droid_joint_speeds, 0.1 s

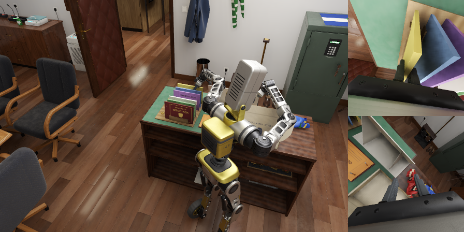R joints 87 -11 -69 62 -115 69 150, 531 213 1131, 39 51 -77, 88 4 47, 42. L joints 87 34 107 42 -124 -62 61, 314 753 959, -29 37 -88, -79 -61 0, 10. Torso joints 465. Base. Camera -799 -767 2170, 39 67 -63, 85 -52 -2

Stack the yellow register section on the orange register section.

[0.00, 0.00, 0.00, 0.00, 0.00, 0.00, 0.00, 0.62, 0.36, -0.11, -0.31, 0.24, 0.00, -0.15, -0.21, 1.00, 0.000, 0.000, 0.000, 0.00]
